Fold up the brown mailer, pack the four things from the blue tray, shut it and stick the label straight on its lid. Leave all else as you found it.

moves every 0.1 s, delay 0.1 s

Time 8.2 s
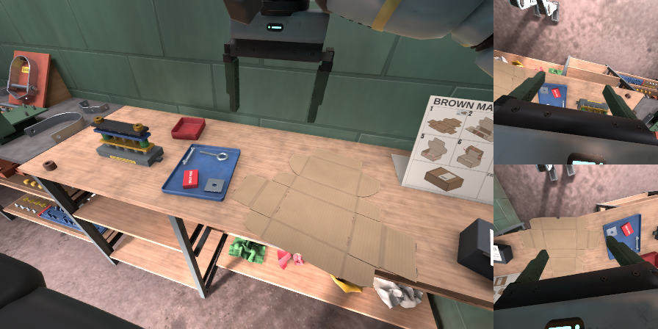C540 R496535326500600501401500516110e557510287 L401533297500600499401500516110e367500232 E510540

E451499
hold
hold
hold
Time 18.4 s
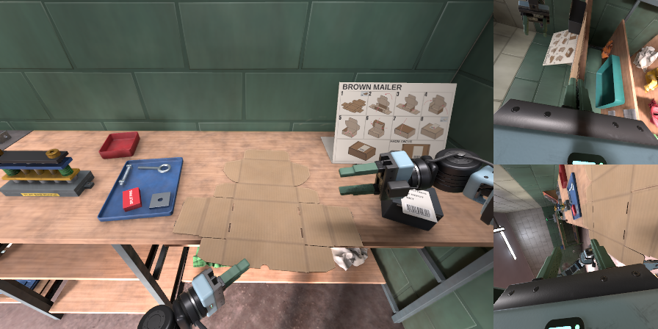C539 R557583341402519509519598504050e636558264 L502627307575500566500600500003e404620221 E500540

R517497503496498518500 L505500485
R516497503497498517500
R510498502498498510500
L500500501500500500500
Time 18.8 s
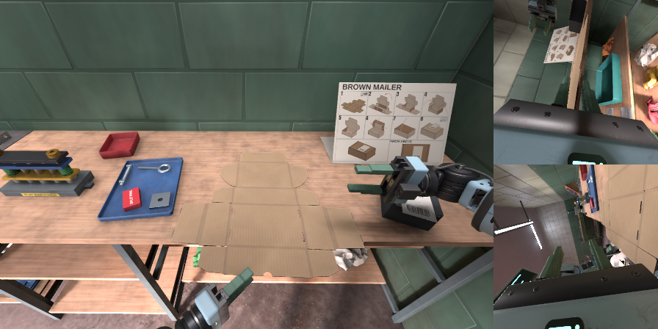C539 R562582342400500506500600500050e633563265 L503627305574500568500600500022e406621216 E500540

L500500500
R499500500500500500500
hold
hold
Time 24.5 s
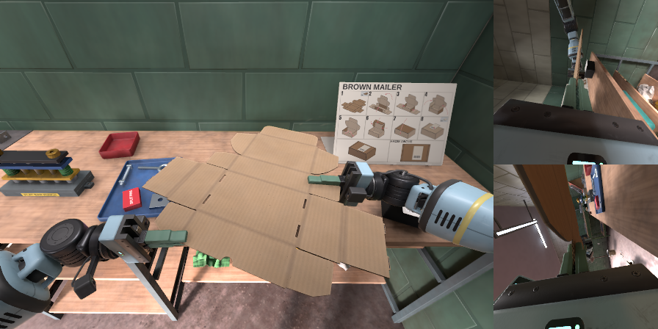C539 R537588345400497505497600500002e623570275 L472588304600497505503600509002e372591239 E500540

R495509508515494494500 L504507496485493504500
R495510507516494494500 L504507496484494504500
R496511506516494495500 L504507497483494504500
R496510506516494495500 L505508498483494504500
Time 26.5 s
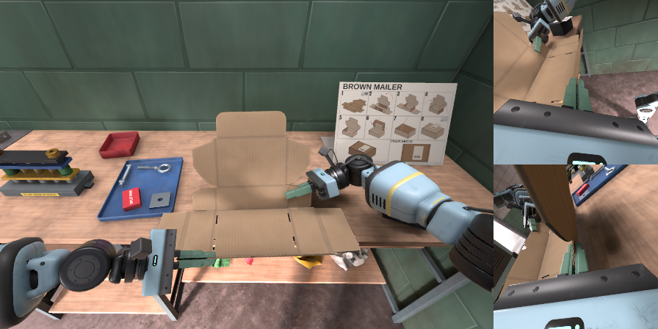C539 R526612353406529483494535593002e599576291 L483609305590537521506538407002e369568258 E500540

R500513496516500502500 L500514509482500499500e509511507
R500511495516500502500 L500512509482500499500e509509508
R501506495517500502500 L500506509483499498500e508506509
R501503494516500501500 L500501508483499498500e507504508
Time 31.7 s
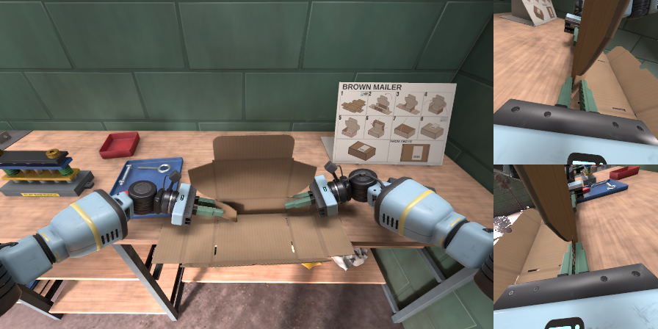C539 R526617351405530494493500600002e607580284 L482619347597526504504500400006e396585278 E500540

hold
L500500502
L500500502500500500495
hold
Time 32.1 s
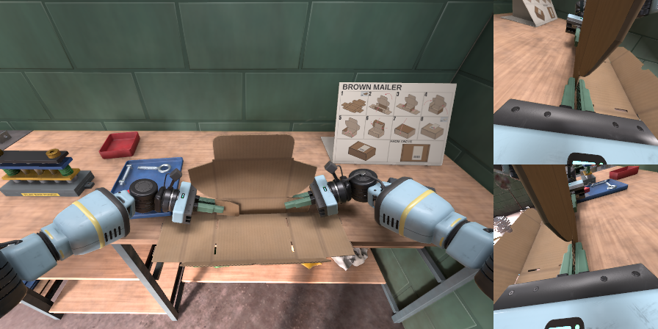C539 R526617351405531494494500600002e607580284 L482619348597526504504500400005e397585279 E500540

L500500501500499500517
hold
hold
hold
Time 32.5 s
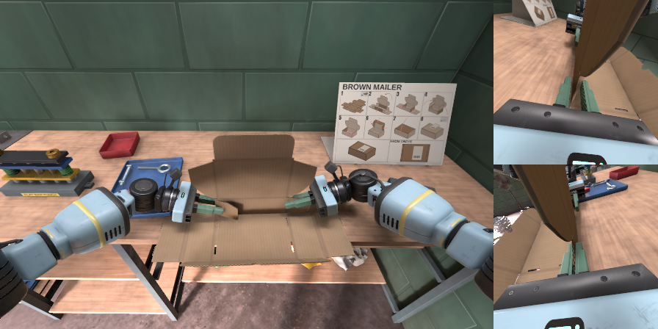C539 R526617351405531494494500600002e607580284 L482619348597526504504500400022e397585279 E500540

L497500500500500501514
L484498497500500503500
L472495491500500506522
L476487478499500510500
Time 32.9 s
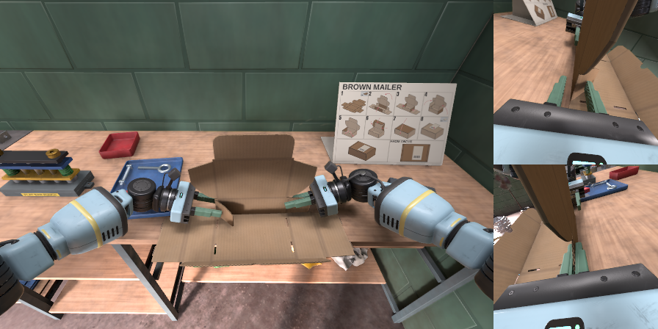C539 R526617351405530494493500600002e607580284 L478618347596529504504500400043e391583276 E500540

L489479465499500513534
L501474460499500516500
L508472460498500517536
L515479459497500518500
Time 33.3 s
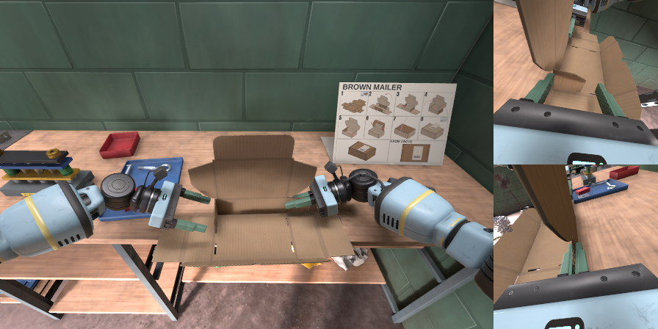C539 R526617351405531494493500600002e607580285 L475607330586551503505499400098e378568271 E500540

L519491457496501518511
L523508461495501518500
L526523470494501518500
L528532485494501517500e534494533
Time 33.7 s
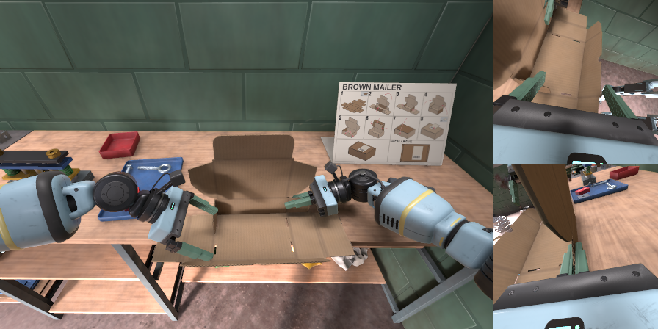C539 R526617351405531494493499600002e607580285 L483608315572570499505494400109e381558278 E500540

L528535500495502515500e542499534
L518528516496501510500
L506517528
L500510529
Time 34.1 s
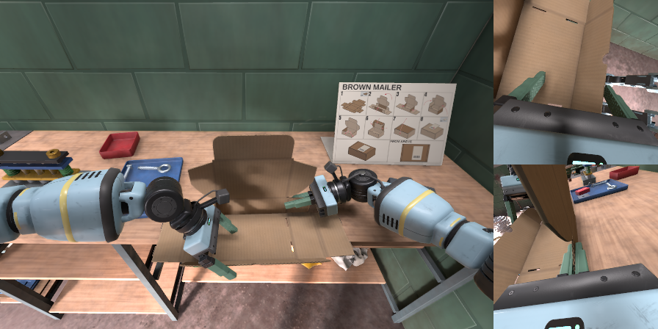C539 R526617351405531494493500600002e606580285 L492621318558581492504487401110e394559289 E500540

L499510525
L500513515
L500515506
L499512502
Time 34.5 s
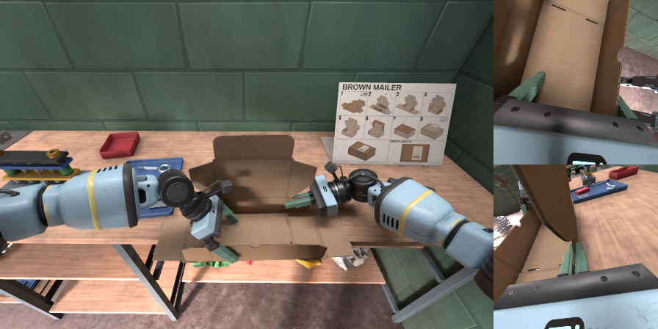C539 R526617351405531494494500600002e607580285 L493625325558581492504488401109e398562290 E500540

L498510501
hold
hold
R501502500498499500516
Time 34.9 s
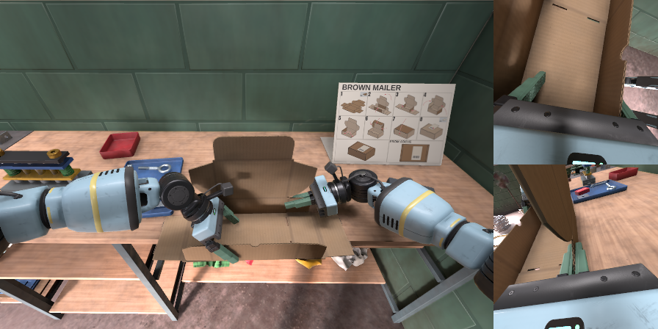C539 R526617351405531495494498600002e607580285 L493626326558581494504490401109e397563290 E500540

R505501500498499499534
R522495502498499497500
R540489504499500495533
R549493504500501492500e522480494
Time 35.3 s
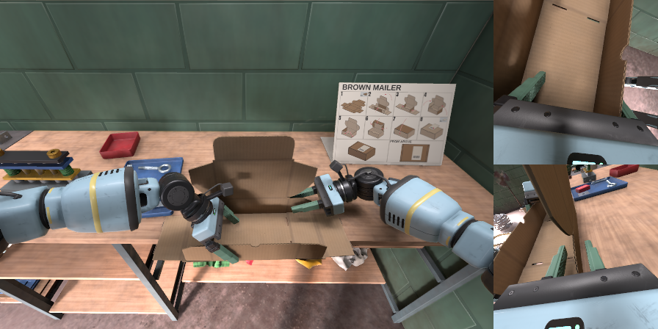C539 R536615351406535494493500600050e611577284 L493626326558581495504491401109e397563290 E500540

R547500506500501490500
R530503519500501491500
R511505532500501493500
R501504534500500495500
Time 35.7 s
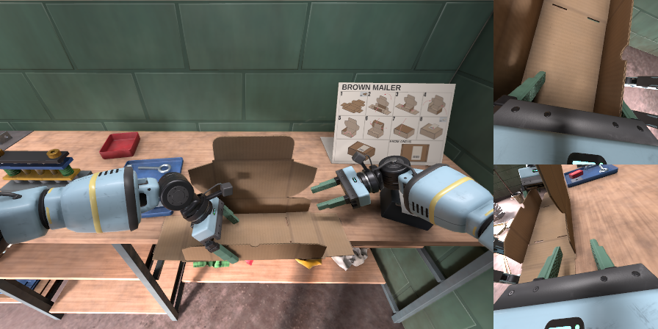C539 R549615361412547496495500600054e610571287 L493626326558581495504491401109e397563290 E500540

R500504529500500497500
R501503525500500497500
R500503517
R499501509
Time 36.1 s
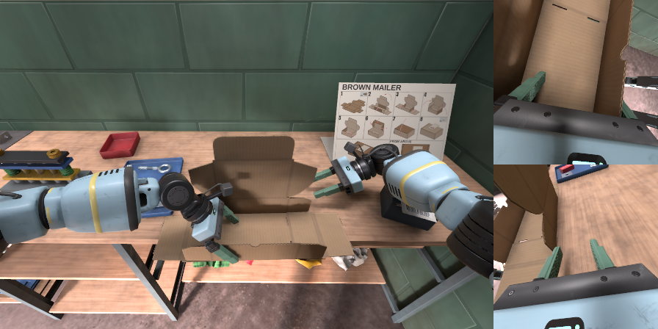C539 R549616369413550496495500600054e593569297 L493626326558581495504491401109e397562290 E500540

hold
hold
hold
hold
hold
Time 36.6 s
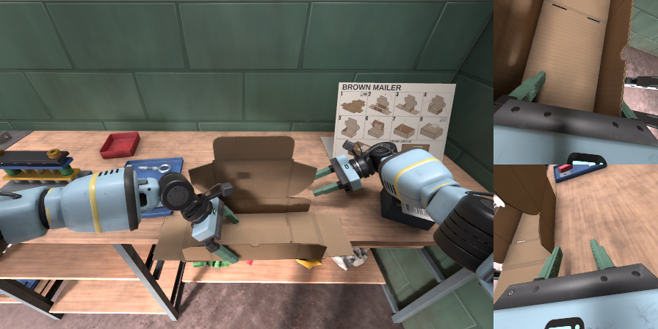C539 R549616369413550496495500600054e592569297 L493626326558581495504491401109e397563290 E500540

R500502503
hold
hold
hold
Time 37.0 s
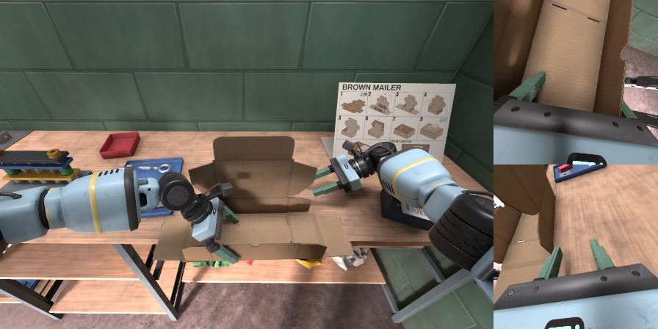C539 R549616369413550496495500600054e590569298 L493626326558581495504491401109e397563290 E500540

R481503499500500502500
R466505495500500503500
R473505485499500504500
R491504476499501504500
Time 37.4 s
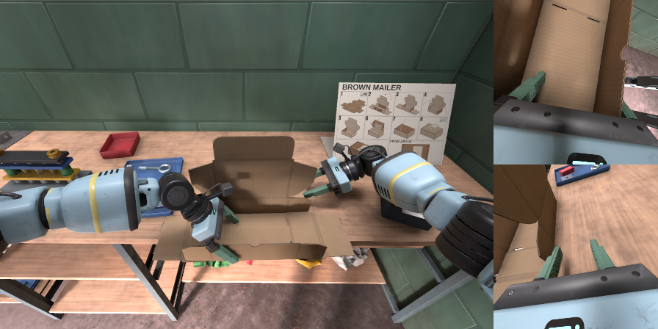C539 R539617366412547495495500600054e596572294 L493626326558581495504491401109e398562290 E500540

R496504469500501505500
R489503467500500507500
R478503469499500509500e521511480
R470503477499499510500
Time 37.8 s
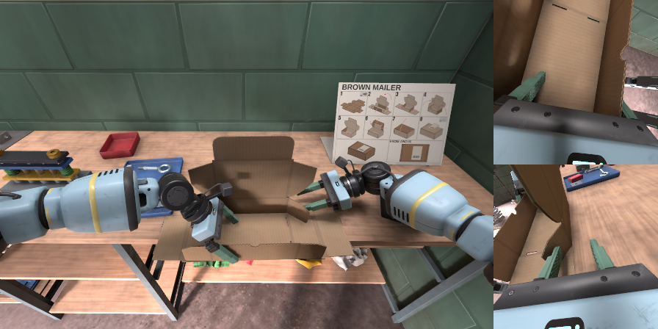C539 R535618352407537496496500600054e610577284 L492626326558581495504491401109e397563290 E500540

R469503486500499510488
R472501496500500508500
R480501504499500505468
R490501508
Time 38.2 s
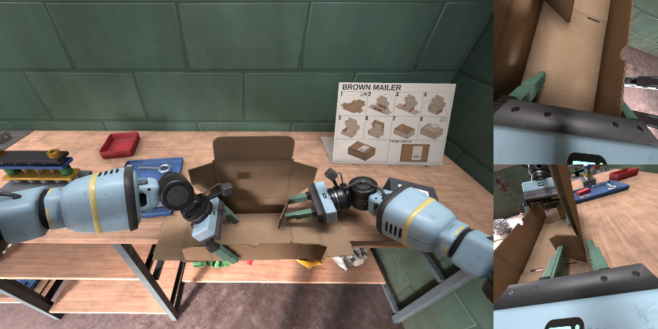C539 R523619349404526495495500600022e607583283 L493626326558581495504491401109e397562290 E500540

R498501509500500501481
R500501508
R500501505500500500497
hold
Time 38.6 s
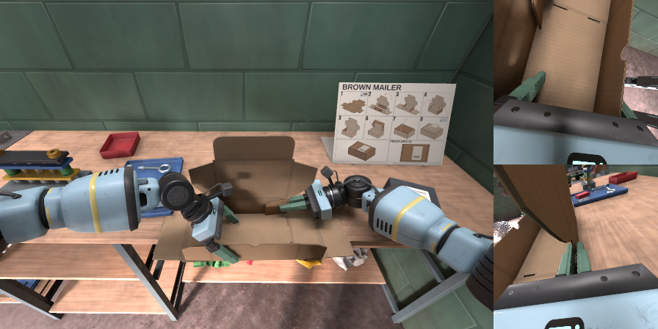C539 R523619351403526495495500600006e604583285 L492626326558581495504491401109e397562290 E500540

R500501504
R500501504500501500503
R500501504500501500495
hold
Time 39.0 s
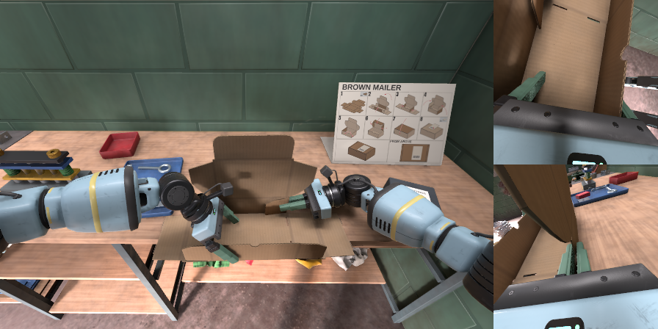C539 R523618351403525495494499600005e604583285 L493626326558581495504491400109e397562290 E500540

hold
hold
R500502502500502499515
hold
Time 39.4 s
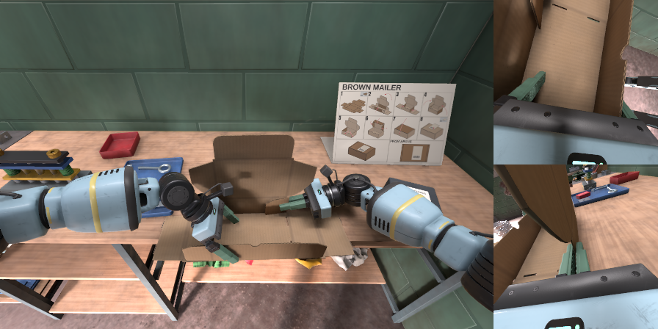C539 R523618351403525494494500600007e603583285 L493626326558581495504491400109e397562290 E500540

hold
R500501502
R506501501500501498512
R520499499500500494500
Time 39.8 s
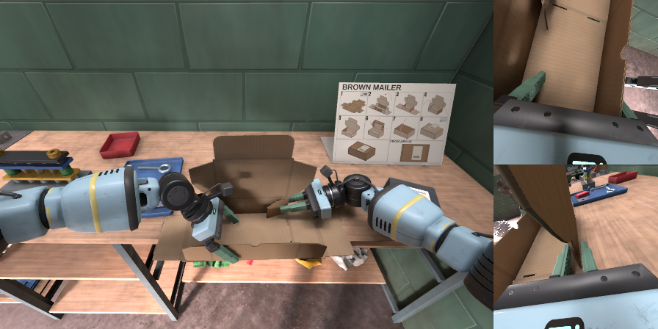C539 R524619351404527495495500600032e605582285 L493626326558581495504491400109e397562290 E500540

R532498491500499490494
R536497478500498489500
R532497468500497490490
R527498464500498492500
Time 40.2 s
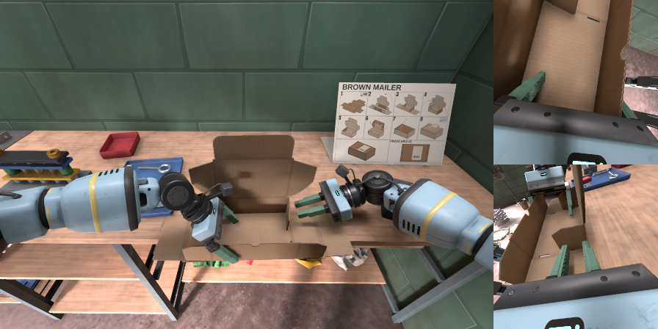C539 R538617342409541493493500600016e619575278 L492626326558581495504491400109e397562290 E500540

R524498465500498494484e532482473
R526499465500497494500
R527498465500496495500
R522499461500496497500
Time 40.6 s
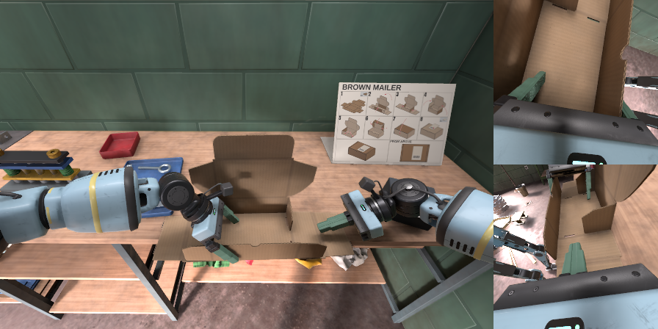C539 R551616325414550490489500599000e632568266 L493626326558581495504491400109e397562290 E500540

R515500465500497499500
R507500482
R501500497
hold
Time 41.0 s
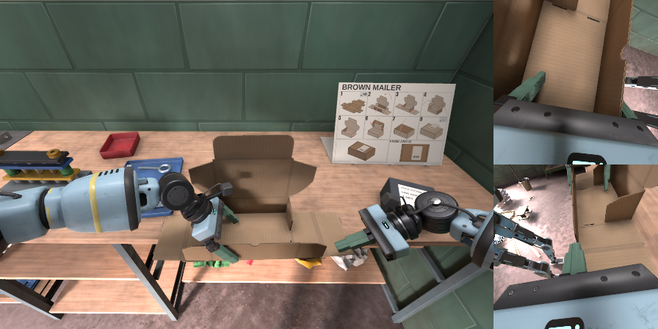C539 R553616317414550489487499599000e637566259 L493626326558581495504491400109e397562290 E500540

hold
R496501485499499500500
R490502471499498500500
R478503480500499501500
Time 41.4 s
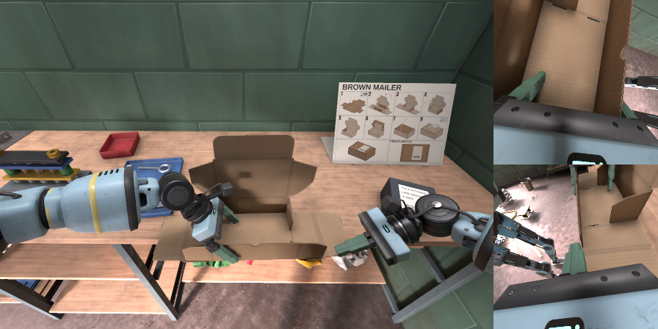C539 R551616311414550487486500599000e638565256 L493626326558581495504491400109e397562290 E500540

R468503501500500502500
R474503523499500502500e484511525
R486503538499500502500e480510530
R487502542e478510531
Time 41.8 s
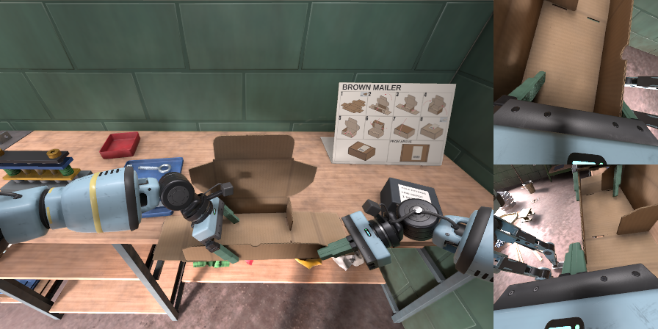C539 R541617317413547487485500599000e633569264 L493626326558581495504491400109e397562290 E500540

R480503539e475510531
R468504531e474509529
R454504520e473509527
R449505504500498498500e477507523
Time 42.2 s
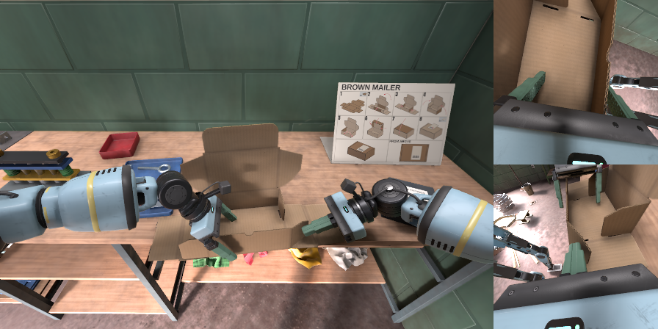C539 R532617330413547487486500599000e623572275 L491625327557582496506491401109e396562290 E500540

R448505488501495497500e480503520
R461503475501494496500
R484500474501496495500
R509498494502499494500
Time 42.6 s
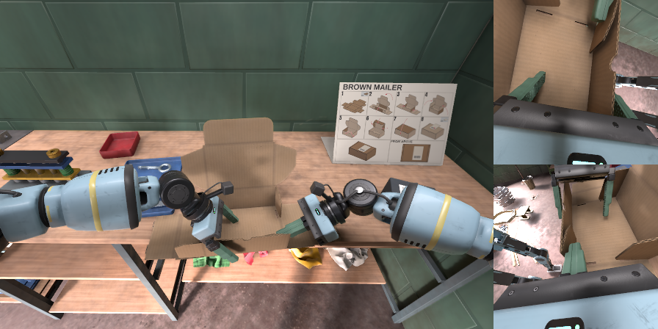C539 R518618323416552484480499598000e619571279 L492625326557582495505491401109e398562290 E500540

R526495516505501493500
R532494521510499494500
R526496513513494495500
R521497506514490495500
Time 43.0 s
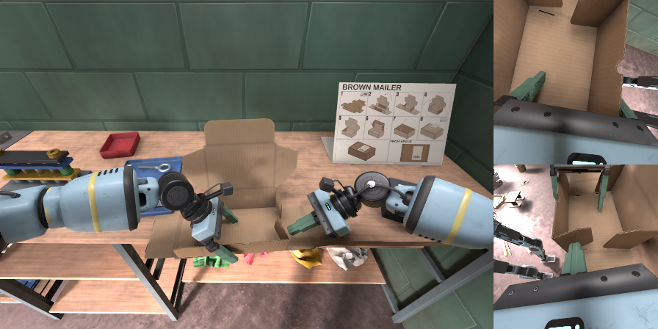C539 R529615328422561489477487596000e623567278 L492626326557582495505491401109e397562290 E500540

R520497503515490496500
R519498501515490496500
R519499501515490496500
R519499502515490496500
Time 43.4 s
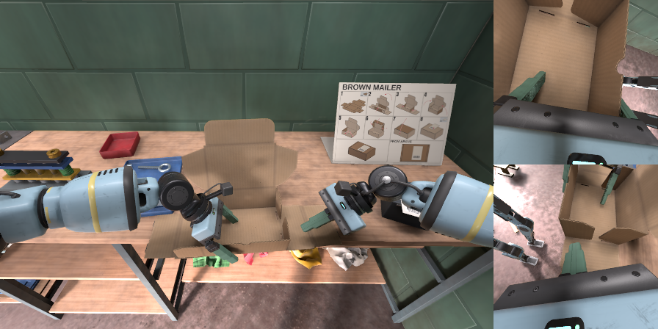C539 R537614329427568493462468586000e627564275 L492626326557582495505491401109e397562290 E500540

R520500501514489496500
R520501500514490496500
R520502499515490497500
R520504498515490497500
